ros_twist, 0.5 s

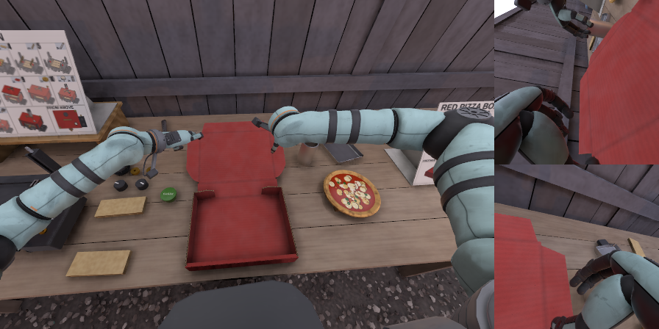R 553 -181 113, 18 20 -96, 67 -74 -3, 40, tips 13 13 104, 18 65 105, 3 66 105. L 594 105 121, 59 -16 -79, -20 92 -34, 36, tips 13 -6 94, 13 -73 95, 5 -37 63. Base. Head -8 44. Camera 136 -11 551, 62 -10 -78, -14 -99 2

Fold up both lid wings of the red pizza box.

right_twist: {linear: {x: 0.014, y: -0.012, z: -0.004}, angular: {x: 0.03, y: 0.02, z: -0.22}}
right_gripper: {position: 0.040}
right_thumb: {thumb_x: 0.000, thumb_y: 0.000, thumb_z: 0.000}
right_index: {index_x: 0.000, index_y: 0.000, index_z: 0.000}
right_middle: {middle_x: 0.000, middle_y: 0.000, middle_z: 0.000}
left_twist: {linear: {x: 0.000, y: 0.000, z: 0.000}, angular: {x: 0.00, y: 0.00, z: 0.00}}
left_gripper: {position: 0.036}
left_thumb: {thumb_x: 0.000, thumb_y: 0.000, thumb_z: 0.000}
left_index: {index_x: 0.000, index_y: 0.000, index_z: 0.000}
left_middle: {middle_x: 0.000, middle_y: 0.000, middle_z: 0.000}
cmd_vel: {linear: {x: 0.000, y: 0.000}, angular: {z: 0.000}}
head: {pan: 0.00, tilt: 0.00}
